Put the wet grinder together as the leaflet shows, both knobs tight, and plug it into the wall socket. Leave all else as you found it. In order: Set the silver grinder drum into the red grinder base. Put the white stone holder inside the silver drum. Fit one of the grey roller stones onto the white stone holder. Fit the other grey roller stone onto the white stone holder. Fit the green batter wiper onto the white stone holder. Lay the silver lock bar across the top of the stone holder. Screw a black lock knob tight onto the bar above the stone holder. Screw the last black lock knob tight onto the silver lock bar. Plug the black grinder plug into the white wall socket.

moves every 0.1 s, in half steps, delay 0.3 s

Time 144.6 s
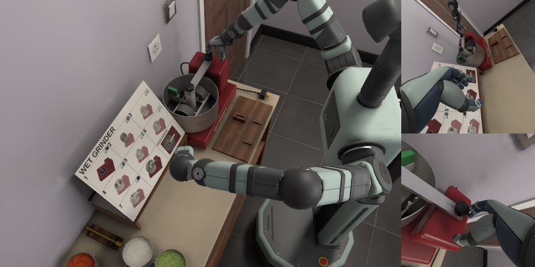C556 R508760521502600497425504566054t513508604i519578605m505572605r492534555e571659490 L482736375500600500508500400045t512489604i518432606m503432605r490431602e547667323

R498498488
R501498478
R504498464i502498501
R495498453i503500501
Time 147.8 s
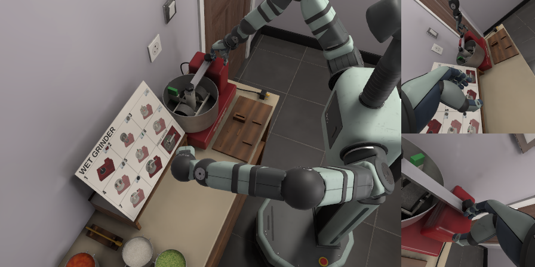C556 R509760514503600497426504567045t513508604i520565605m503567605r492534555e571657487 L483736374500600500508500400045t512489604i518432606m503432605r490431602e547667323

R461506521i498500500m503521502
R480508539m503523502
R502506546m502517500
R522500543i499500500
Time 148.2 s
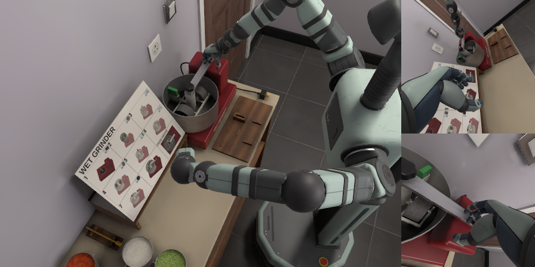C556 R500759509502600497425504566044t513508604i522572606m505558604r492534555e566659483 L483736373500600500508500400045t512489604i518432606m503432605r490431602e547667323

R533494531m499502500
R539496520i499499500m498493500
R541498508i498494500m498491500
R540500494i497489500m499492500
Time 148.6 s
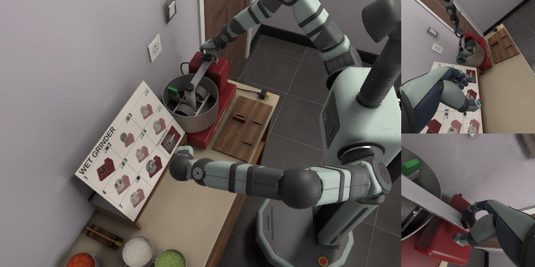C556 R500761519502600496425504566056t513508604i521574605m508581605r492534555e567661487 L482736375500600500508500400045t512489604i518432606m503432605r490431602e547667323

R535500481i496484500
R529498470i495479501
R524498472i496473502
Ri497467502
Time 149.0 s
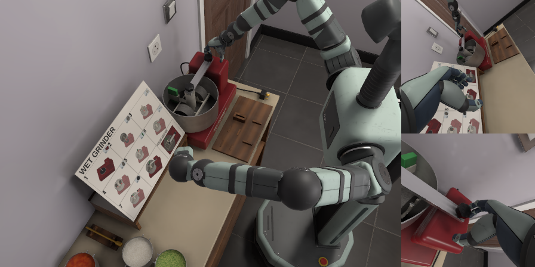C556 R506760520502600497425504566058t513508604i523587603m506572605r492534555e571659490 L482736374500600500508500400045t512489604i518432606m503432605r490431602e547667323

Ri499463501
Ri501469498
R494498489500496500500i501488498
R497488503500484500500i502510502
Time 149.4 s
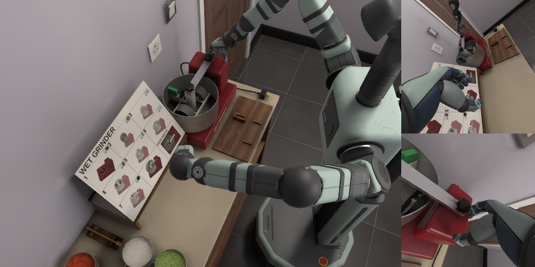C556 R510760519503600496426504567050t513508604i517572605m506571605r492534555e573657489 L483736375500600500508500400045t512489604i518432606m503432605r490431602e548666323

R502476512501470502500i502517503
R498472511499452503500i502516502m500501500
R493478509499440503500
R481486507501430502500i501508500
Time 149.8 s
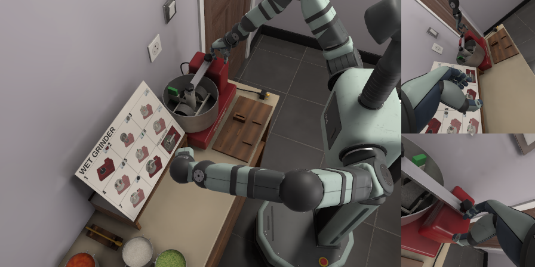C556 R509758517503600497421504561043t513508604i519559604m505570605r492534555e573657489 L482736374500600500508500400045t512489604i518432606m503432605r490431602e547667323

R474496503501426502500i500504500
R469500503499424503500i500501500
R471500502499424503500
R474498503500424504500i500499500
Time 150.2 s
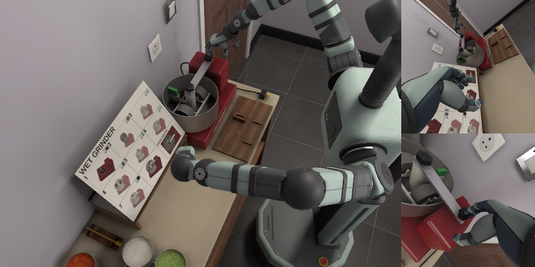C556 R507755519503600498402503521050t513508604i520571605m505571605r492534555e580658496 L483736374500600500508500400045t512489604i518432606m503432605r490431602e547667323

R477500502500426504500
R487512500499432503500
R495524498501438502500
R499526498501452502500
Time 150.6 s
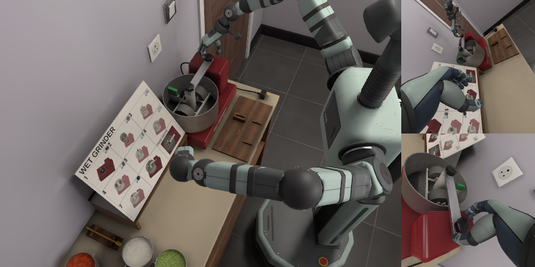C556 R500755520501600499406501466050t513508604i520571605m505571605r492534555e577668503 L482736374500600500508500400045t512489604i518432606m503432605r490431602e547667323

R501518497499466503500
R503508497498482501500
hold
hold
